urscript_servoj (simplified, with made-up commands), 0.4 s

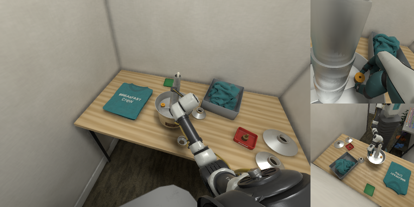R joints 13 18 90 -17 -69 73, 525 -431 146, 33 2 -94, 41 -90 13, 11, tips 14 28 124, 15 65 125, 7 44 63, -10 42 57, -22 42 51. Torso joints 447. Base. Head -23 46. Camera 65 -36 751, 64 -27 -72, -39 -92 0
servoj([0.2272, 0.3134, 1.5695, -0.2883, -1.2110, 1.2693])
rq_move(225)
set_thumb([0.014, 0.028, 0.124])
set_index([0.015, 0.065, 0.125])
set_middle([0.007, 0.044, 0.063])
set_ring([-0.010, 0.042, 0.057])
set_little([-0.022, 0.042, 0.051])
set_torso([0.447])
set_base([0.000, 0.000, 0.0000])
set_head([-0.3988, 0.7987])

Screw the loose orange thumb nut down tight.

servoj([0.2487, 0.2833, 1.5381, -0.3662, -1.2383, 1.3435])
rq_move(216)
set_thumb([0.014, 0.025, 0.124])
set_index([0.015, 0.068, 0.125])
set_middle([0.007, 0.043, 0.064])
set_ring([-0.009, 0.042, 0.057])
set_little([-0.022, 0.041, 0.052])
set_head([-0.3972, 0.7990])
